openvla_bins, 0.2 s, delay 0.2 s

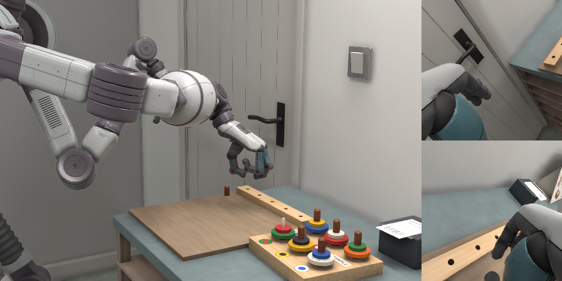R 109 108 1660, 0 98 22, 86 11 -50, 11, tips 24 36 134, 26 80 135, 9 55 93. L -109 -73 1958, 0 97 23, -100 1 -2, 119, tips 21 13 152, 30 -130 154, 6 -130 154. Base. Camera 571, 0 -97 -22

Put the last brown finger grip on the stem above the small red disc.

112 132 157 128 134 131 23 128 128 128 128 128 128 128 128 128 128 128 128 128 128 128 255 128 128 128 128 128 128 128 128 128 128 128 128
